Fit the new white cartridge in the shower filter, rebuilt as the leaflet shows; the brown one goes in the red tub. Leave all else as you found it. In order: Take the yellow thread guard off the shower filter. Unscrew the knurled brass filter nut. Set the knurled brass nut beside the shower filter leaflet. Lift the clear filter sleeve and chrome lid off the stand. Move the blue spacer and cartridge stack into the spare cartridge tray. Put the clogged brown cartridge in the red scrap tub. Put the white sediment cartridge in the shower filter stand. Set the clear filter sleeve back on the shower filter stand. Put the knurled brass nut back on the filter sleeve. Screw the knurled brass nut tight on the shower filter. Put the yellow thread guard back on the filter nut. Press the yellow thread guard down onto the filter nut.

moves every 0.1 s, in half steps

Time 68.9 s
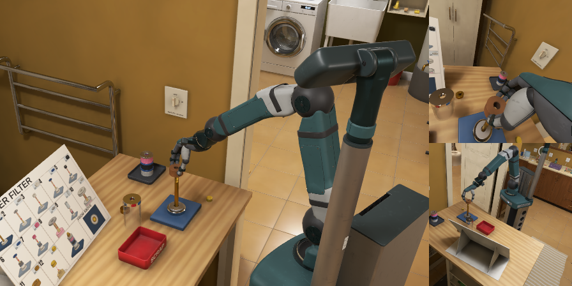C530 R476702563467594486460499592039t515519624i522574626m504573625e562606497

R465482426496496511500
R457518409494494515500
R455540407493492517500
R456552405493492517500
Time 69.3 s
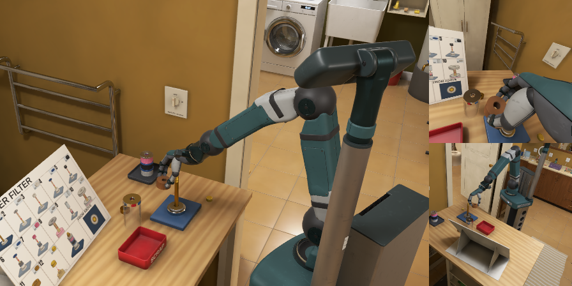C530 R467706544459589481456499590039t515519624i522574626m504573625e562606492

R454556404491492516500
R455558407491492516500
R458562410490492515500
R461572415490492513500
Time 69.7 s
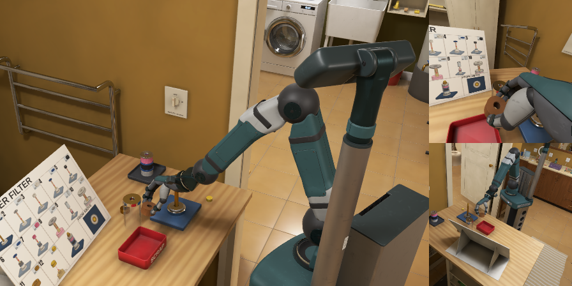C530 R458719526451583473451499587039t515519624i522574626m504573625e553608493

R465578426491492512500
R477572450493496508500
R488558471496498505500
R494532487
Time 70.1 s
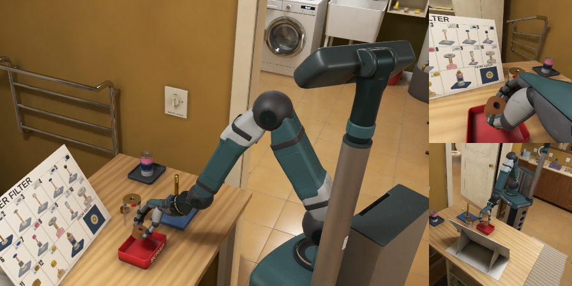C530 R453732517448579468448500586039t515519624i522574626m504573625e539615495

hold
R501500498
hold
R500504500
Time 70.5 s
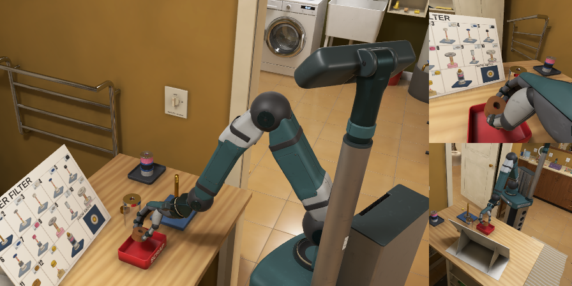C530 R453733516447579468448500586039t515519624i522574626m504573625e537616496

R502516501t503519496i499488497
R503532499
R503544499
R500546500
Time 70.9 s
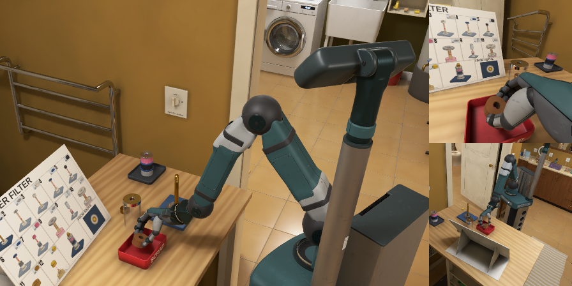C530 R453740516447579468448500586039t516519624i521574625m504573625e533619497

R500538500
R502526501
R502514501
hold
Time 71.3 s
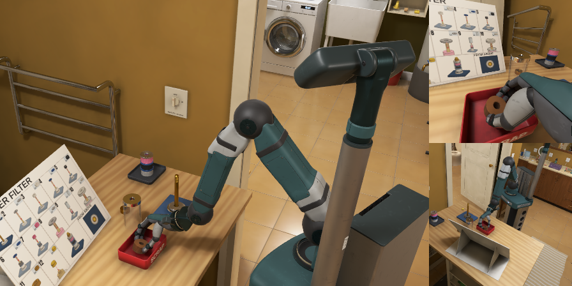C530 R454745516447579468448500586039t516519624i521574625m504573625e528623499

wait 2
Rt500510498i499494499m500497499
Rt500501500i500499500m500499500
R500498500t500498500i500502500m500502500
Rt500496500i500504500m500504500
Ri500504500m500504500
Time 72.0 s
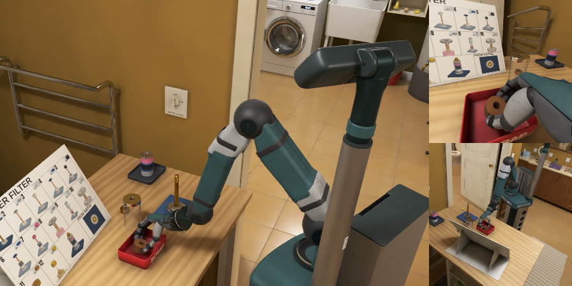C530 R453745516447579468448500586045t516516624i521577625m504576625e528623499

Rm500503500
Rm500503500
Rt499499500
R500494500
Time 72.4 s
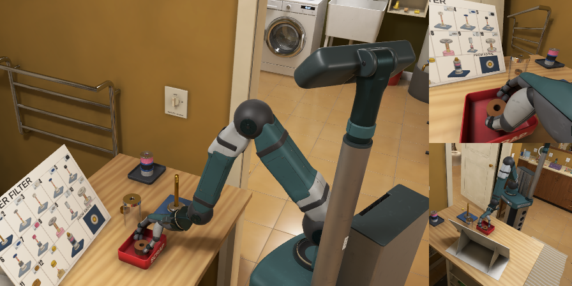C530 R453744516447579468448500586050t516515624i521579625m504579625e528623499

R500482500
R500468500
R500458500
R500464500
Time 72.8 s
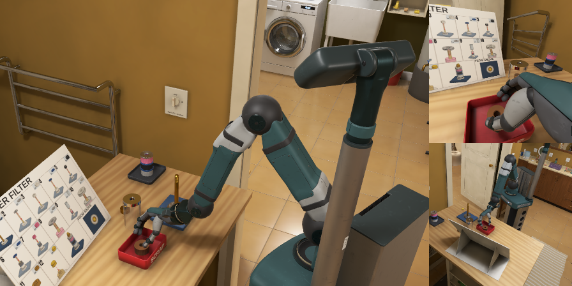C530 R453737516447579468448500586050t515514624i521579625m504579625e533619497

R500482500
R500496500
hold
hold
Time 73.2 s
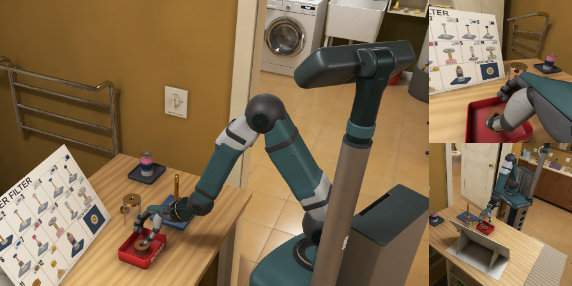C530 R453736516447579468448500586050t515514624i521579625m504579625e535618497

R501476503t500488500i500512500m500512500
R501452507500502500500t500487500i500513500m500513500
R506428524500506500500
R509420547501510498500
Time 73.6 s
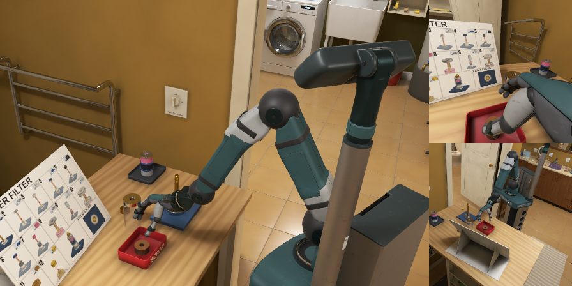C530 R454725520447579470451500587074t515502624i521591625m504591625e542613495

R514434572501514498500
R520456590501518496500
R521476603501518496500
R520490607503520497500
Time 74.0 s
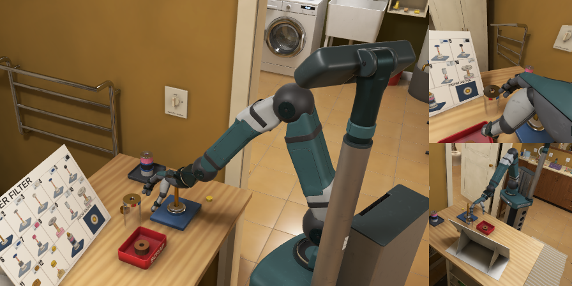C530 R458717539445580477462500593076t515501624i521592625m504592625e551610496

R518496611503518497500
R517498613501518496500
R513496613501518496500
R509498613501516496500
